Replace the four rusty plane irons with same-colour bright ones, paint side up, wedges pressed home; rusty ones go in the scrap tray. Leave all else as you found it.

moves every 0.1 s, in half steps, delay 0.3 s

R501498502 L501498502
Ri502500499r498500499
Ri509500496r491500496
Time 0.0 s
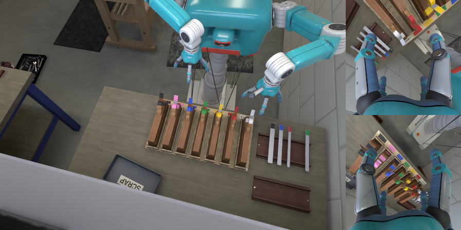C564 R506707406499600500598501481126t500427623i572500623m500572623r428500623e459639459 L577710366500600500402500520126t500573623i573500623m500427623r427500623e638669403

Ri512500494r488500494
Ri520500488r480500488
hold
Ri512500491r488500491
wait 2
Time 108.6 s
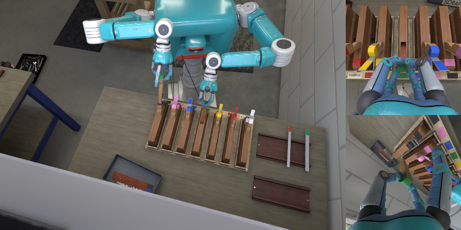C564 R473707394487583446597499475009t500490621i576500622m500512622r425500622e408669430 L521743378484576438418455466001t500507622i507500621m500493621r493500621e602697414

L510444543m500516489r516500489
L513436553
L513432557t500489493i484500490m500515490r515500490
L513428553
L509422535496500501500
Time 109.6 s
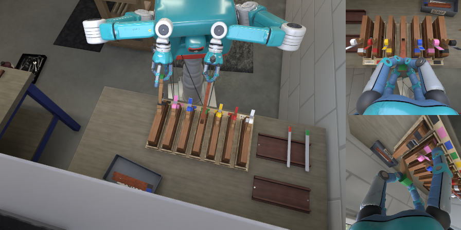C564 R473707394487583446597499475009t500490621i576500622m500512622r425500622e408669430 L526715396483574435418452468001t500507622i507500622m500493621r493500621e607680421

L499482496
L498492501498500501500
hold
L501498502
hold
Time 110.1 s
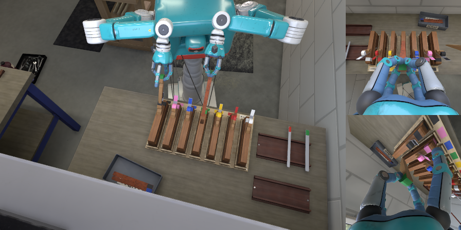C564 R473707394487583446597499475009t500490621i576500622m500512622r425500622e408669430 L525701392481568429419448472001t500507622i507500622m500493621r493500621e607675423

hold
B501500497
B506500488
B512500473
L497498499 B517499458
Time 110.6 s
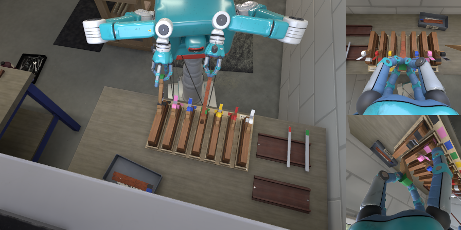C564 R473707394487583446597499475009t500490621i576500622m500512622r425500622e408669430 L525701392481568429419448472001t500507622i507500622m500493621r493500621e607675423

B522498447
R496498500 L496498500i485501490r514501491 B527496440
Li485501490r514501491 B531494439
Li485501490r514501491 B533493440
Li485501490r514501491 B533491444
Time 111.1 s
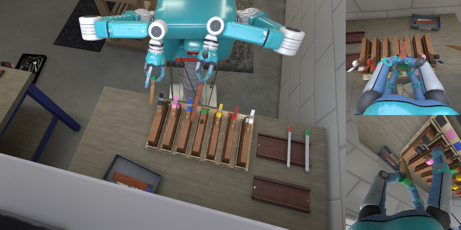C564 R462707393480583448593499464009t500490621i576500622m500512622r425500622e401669436 L513701385473568432417448482001t500507622i507500622m500493621r493500621e598675405

Li485501490r514501491 B533489448
Li485501490r514501491 B531487454
Li485502490r514502491 B528485460
Li485502490r514502491 B523483470
R503496503 L503496503i485502491r514502492 B519481481
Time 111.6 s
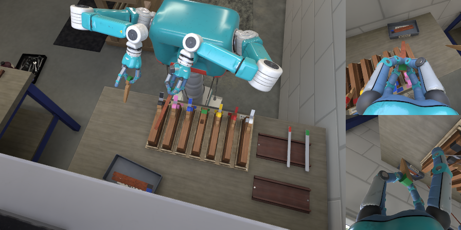C564 R434707394466583455579499439009t500490621i576500622m500512622r425500622e388669453 L481701371454568442415448506001t500507622i507500622m500493621r493500621e568675367

Li485502491m501514492r514502492 B514480494
Li485502491r514502492 B508478508
R505496502 L506494504i485502490r514502491
Li485502490r514502491
Li486502491m501513492r513502491
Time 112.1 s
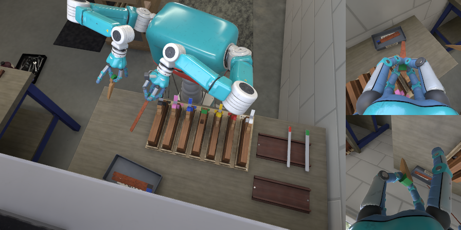C564 R417708397459583462567499426009t500490621i576500622m500512622r425500622e383669463 L460701366445568451417448521001t500507622i507500622m500493621r493500622e545675348

R496498501 Li486502491r513502492
Li486502491r513502492
Li486502491m501513492r513502492
Li486502491m501513492r513502492
Li486502491m501513492r513502492
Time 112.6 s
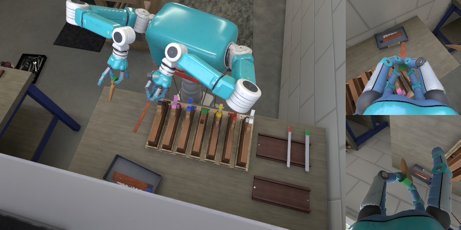C564 R419707394460583461569499428009t500490621i576500622m500512622r425500622e383669459 L463701365447568449416448518001t500507622i507500622m500493622r493500621e549675349

Li486502491m501513492r513502492
Li486502491m501513492r513502492 B500500500
L497498499i486502491m501513492r513502492
L494500496503498501500i486502491m501513492r513502492
R502496499 L481510471508494499500i486502491m501513492r513502492
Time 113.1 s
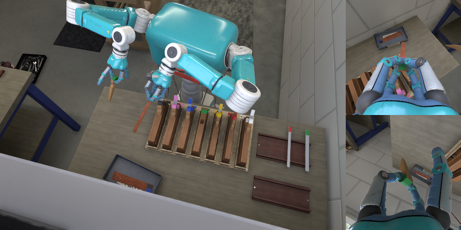C564 R419707395460583461569499428009t500490621i576500622m500512622r425500622e383669460 L462701366447568450417448519001t500507622i507500622m500493622r493500621e548675349

R501500491 L464522447513490500500i486502491m501513492r513502492
R504498499500498500500 L455524442515490501500i486502491m501513492r513502492
L448524440517490500500i486502491m501513492r513502492
R500496506 L443528433519488499500i486502491m501513492r513502492
R496498501500502500500 L438532429520488501500i486502491m501513492r513502492
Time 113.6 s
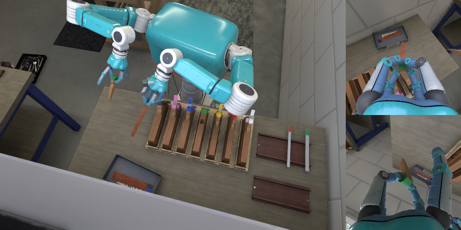C564 R419707394460583461569499428009t500490621i576500622m500512622r425500622e384669460 L456705358449572452416447511001t500507622i507500622m500493622r493500621e545680348

L438532429520488501500i486502491m501513492r513502492
R501496504t500526479m500460457 L441528432518488502500i486502491m501513492r513502492
L443528432518488502500i486502491m501513492r513502492
L442530430519488499500i486502491m501513492r513502492
L445528433517488500500i486502491m501513492r513502492
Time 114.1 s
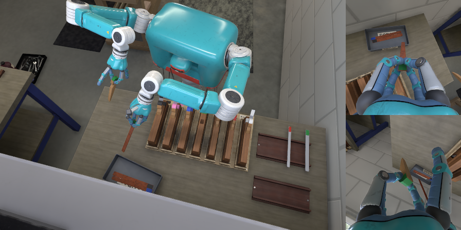C564 R419707394460583461569499428009t500490621i576500622m500512622r425500622e383669460 L441714339455580461415448491001t500507622i507500622m500493622r493500621e533689348

L451522441515490501500i486502491m501513492r513502492
L462514454511492502500i486502491m501513492r513502492
L476508470507494502500i486502491m501513492r513502492
L489504483503496501500i485502491m501513492r513503492
Li486502491m501513492r513503492
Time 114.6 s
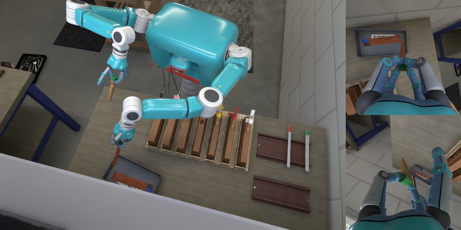C564 R419707395460583461569499428009t500490621i576500622m500512621r425500622e383669460 L426722322459586471417451474001t500507622i507500622m500493622r493500621e514694358

Li486503491m501513492r513503492
Li486503491m501513492r513503492
Li485503491m501513492r513503492
L501496502i485503491m501513492r513503492
L501498502i485503491m501513492r513503492
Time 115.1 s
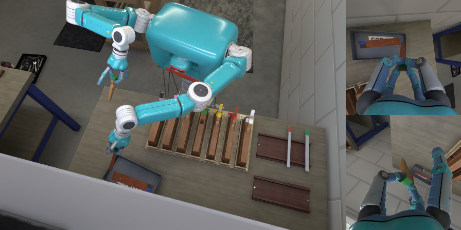C564 R419707395460583461569499428009t500490621i576500622m500512621r425500622e383669460 L423724319459587472417451471001t500507622i507500622m500493622r493500621e511694361

L501510502i485503491m501513493r513503493
L501524502i486503491m501512493r513503493
L501540502i486503491m501512493r513503493
L503550501i486503491m501512493r513503492
L515554494502500499500i486503491m501512493r512503492
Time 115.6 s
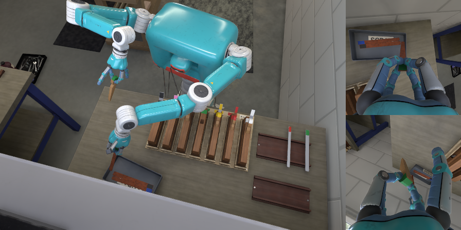C564 R419707395460583461569499428009t500490621i576500622m500512621r425500622e383669460 L423726319459587472417451472001t500507622i507500622m500493622r493500622e511696360

L526552484i487503492r512503493
L543546473t500490494i487503492m501511494r511503493
L555542465i487503492m501511494r512503493
L558542461i487503492m501511494r512503493
L556542462i487503492m501512493r512503493
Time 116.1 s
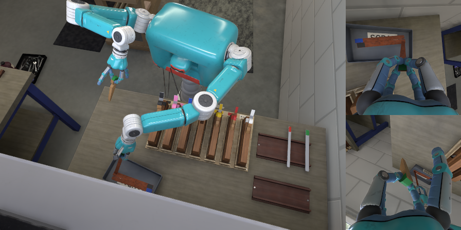C564 R419707395460583461569499428009t500490621i576500622m500512621r425500622e383669460 L428741316459587473417452471001t500507622i507500622m500493622r493500622e519704353

L546544464i487503492m501512493r511503493
L538546465i487503492m501512493r511503493
L528550466i488503492m501511493r511503493
L521548469i488503492m501512493r511503494
L519550470i487503492m501512493r511503494
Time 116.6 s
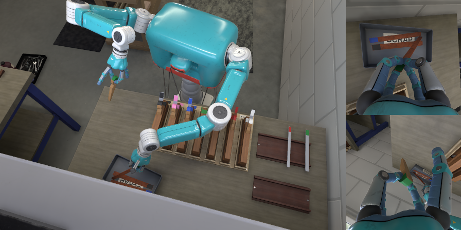C564 R419707395460583461569499428009t500490621i576500622m500512621r425500622e383669460 L441752306459587473417452471001t500507622i507500622m500492622r493500622e530710346

L519550470t500490494i487503492m501513492r512503493
L519550470i487503492m501513492r512503493
L517548470i487503492m501513492r512503493
L513538476i487503492m501513492r512503493
L511528483i487503492m501513492r512503493
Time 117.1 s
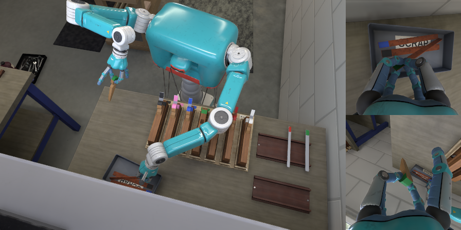C564 R419707395460583461569499428009t500490621i576500622m500512621r425500622e383669460 L446766297459587473417452471001t500507622i507500621m500492622r492500622e533718345

L505512492i487503492m501513491r512503493
Li487503492m501514491r512503493
L501496502i487503492m501513491r512503493
Li487503492m501514491r512503492
Lt500492495i490502494m501511494r509502495
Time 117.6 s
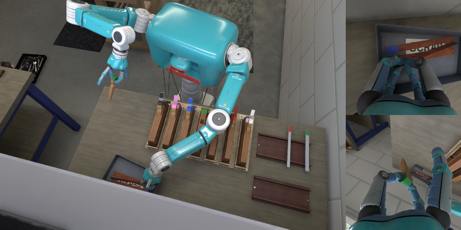C564 R419707395460583461569499428009t500490621i576500622m500512621r425500622e383669460 L449775292459587473417452471001t500507622i507500621m500492622r493500622e531723346

L501498502t500497498i497501498m500504498r503501498
Lt500501500i501500500m500499500r499500500
Lt500502500i502500500m500498500r498500500
Lt500503500i503500500m500497500r497500500
Lt500504500i504500500m500496500r496500500
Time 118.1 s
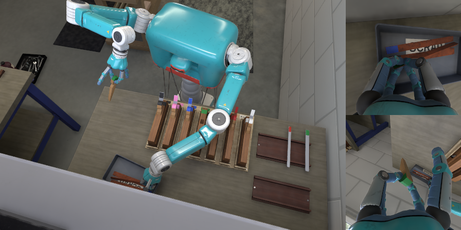C564 R419707395460583461569499428009t500490621i576500622m500512621r425500622e383669460 L448775292459587473417452471002t500507622i507500622m500492622r492500622e531723346

L501494502t500514501i513500501m500487500r487500501
hold
L503494501i510500501
L505486502
L507474506
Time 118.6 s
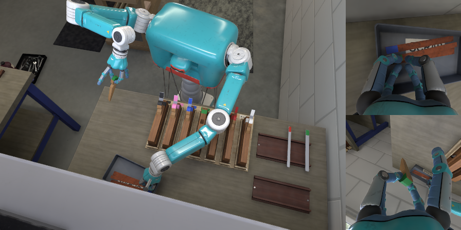C564 R419707395460583461569499428009t500490621i576500622m500512621r425500622e383669460 L448775292459587473417452471020t500517623i515500622m500484622r484500622e531723346

L510454509
L514436510
L515422512
L517416513
L518408515
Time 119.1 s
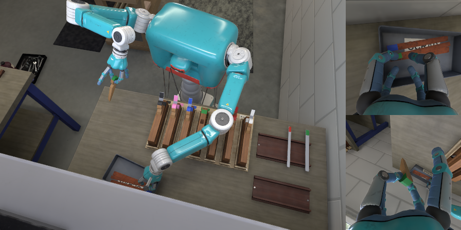C564 R419707395460583461569499428009t500490621i576500622m500512621r425500622e383669460 L450768293459587473417452471033t500523623i523500623m500477623r477500623e534720344

L518402515
L518396515
L520398514
L517406513
L517416511
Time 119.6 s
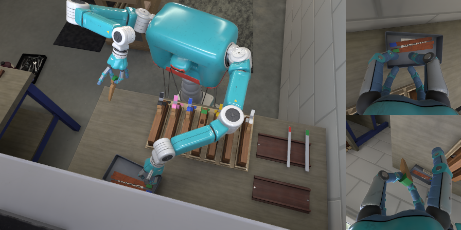C564 R419707395460583461569499428009t500490621i576500622m500512621r425500622e383669460 L455741296459587473417452471033t500523623i523500623m500477623r477500623e542706342

L512440510
L507462508
L503480503
hold
hold
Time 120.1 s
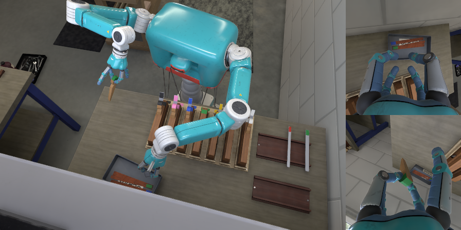C564 R419707395460583461569499428009t500490621i576500622m500512621r425500622e383669460 L459724299459587473417452471033t500523623i523500623m500477623r477500623e544697342

hold
B498500503
B492500512
B484500526
L507494506 B476500539
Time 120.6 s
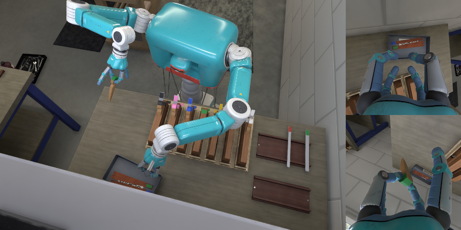C564 R419707395460583461569499428009t500490621i576500622m500512621r425500622e383669460 L459723299459587473417452471033t500523623i523500623m500477623r477500623e544696342

R506494504 L507494506 B469501551
R503498501 B463501563
L504498500 B458502575
B454502585
R501496502 B453503594
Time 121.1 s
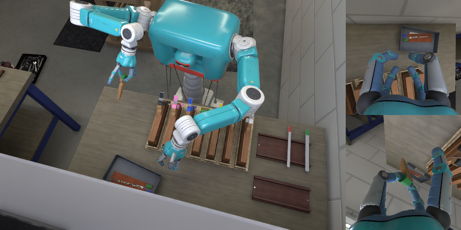C564 R433707397465583456578499437009t500490621i576500622m500512621r425500622e390669457 L485723307463587468422452461033t500523623i523500623m500477623r477500623e565696361

L503496501 B452504600
R501498497500498500500 B453505601
B456507597
B461510589
B467511581
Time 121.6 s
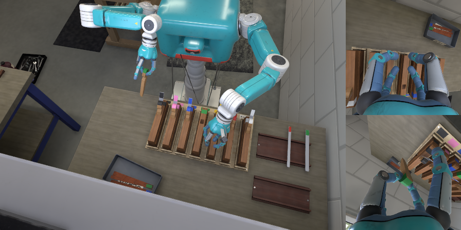C564 R457707404475583450590499455009t500490621i576500622m500512621r425500622e399669453 L527723327471587460432452445033t500523623i523500623m500477623r477500623e590696392

R499500498 B473513572
L499498498 B481514560
L496498500 B490516545
R497498499
R499500498500502500500 L500500496
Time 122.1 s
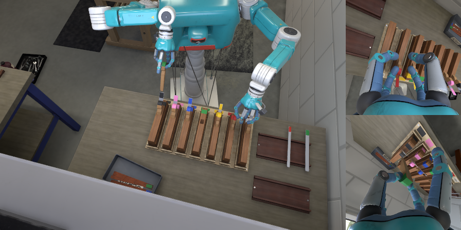C564 R476707412486583446597499474009t500490621i576500622m500512621r425500622e411669449 L560723350479587455444452433033t500523623i523500623m500477623r477500623e610696429

hold
L493494505
hold
R501496502
hold
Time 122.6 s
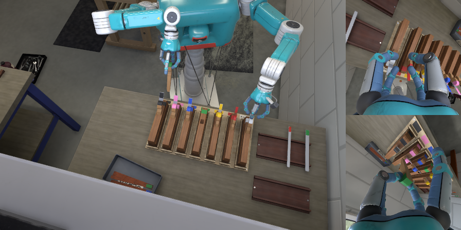C564 R482707411489583445598499480009t500490621i576500622m500512621r425500622e416669444 L569723354482587454448452429033t500523623i523500623m500477623r477500623e615696439

hold
Rt500526480m500460456
hold
L505500502 B500500500
L516508503497502499500
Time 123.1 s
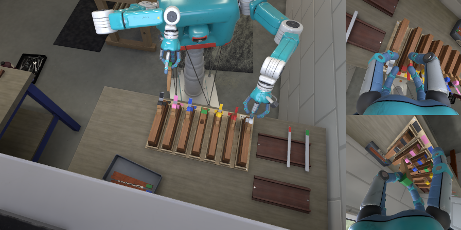C564 R482707411489583445598499480009t500490621i576500622m500512621r425500622e416669444 L569723354482587454448452429033t500523623i523500623m500477623r477500623e615696439

L540518509492504496500
R499496503 L556534507490508495500
L572548505487508494500
R499498503 L583550510485510493500
L590552514482510492500
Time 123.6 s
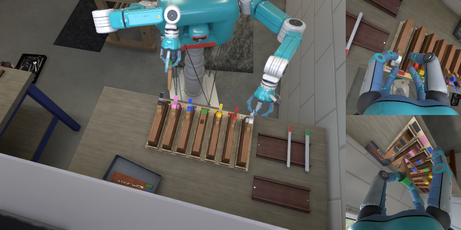C564 R482707411490583445598499481009t500489621i576500622m500512621r425500622e416669444 L578728356483585451446450433033t500523623i523500623m500477623r477500623e623699443

L594552512483510494500
L596556512485510493500
R502498499 L594556512485510493500
L592554513482510492500
L597554513482508492500
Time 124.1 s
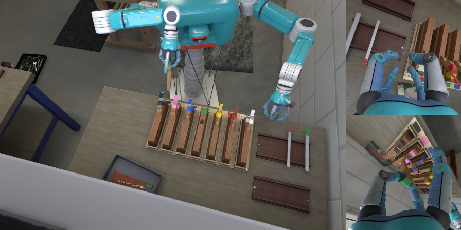C564 R482707411489583445598499480009t500489621i576500622m500512621r425500622e415669444 L599741357483579441437445445033t500523623i523500623m500477623r477500623e638707452

R501496502 L592554513485508493500
L591554511485510493500
L593554510482510492500
L594554512482510492500
L590552512485510493500
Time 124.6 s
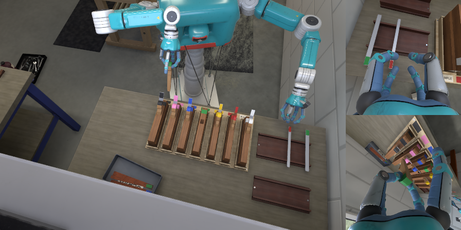C564 R482707411489583445598499480009t500489621i576500622m500512621r425500622e415669444 L624756359482570431429442460033t500523623i523500623m500477623r477500623e651716465

L584550509486510492500
L565540508487508494500
Rt500527478m500460457 L541524506492504496500
L520510503495502498500
L510502503
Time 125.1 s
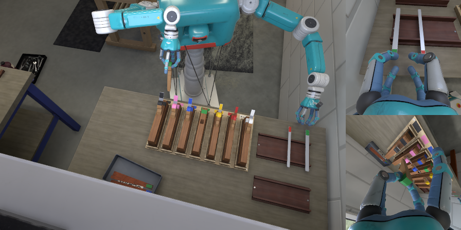C564 R482707411489583445598499480009t500489621i576500622m500512621r425500622e415669444 L647771361480561423422442475033t500523623i523500623m500477623r477500623e656726474

L505502502
hold
hold
hold
L497500492
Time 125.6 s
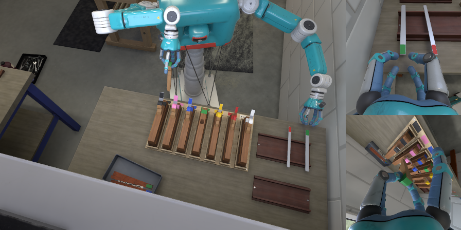C564 R482707411489583445598499480009t500489621i576500622m500512621r425500622e415669444 L652774362479559422421442478033t500523623i523500623m500477623r477500623e655731475

L496506484499502498500
L495508474
L495508468
L492504467
L492498467
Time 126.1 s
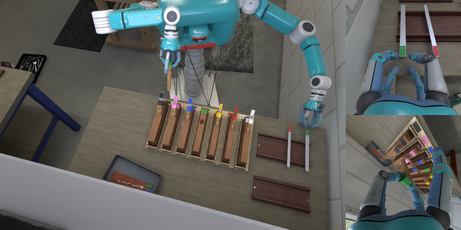C564 R482707411489583445598499480009t500489621i576500622m500512621r425500622e415669444 L651775358479559422421443479033t500523623i523500623m500477623r477500623e653732471

L493496470
L494498479
L497496491
L499496498
hold
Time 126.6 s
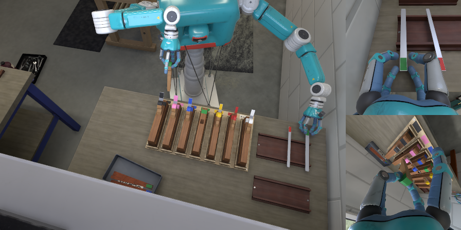C564 R482707411489583445598499480009t500489621i576500622m500512621r425500622e415669444 L649776350479559422421443479033t500523623i523500623m500477623r477500623e647734463

hold
L499496503496500501500t500496500i496500500m500503500r504500500
L499498503492500501500t500488500i489500500m500511500r512500500
L499500503490500502500i489500500
L499502503489500504500t500490500i490500500m500511500r511500500
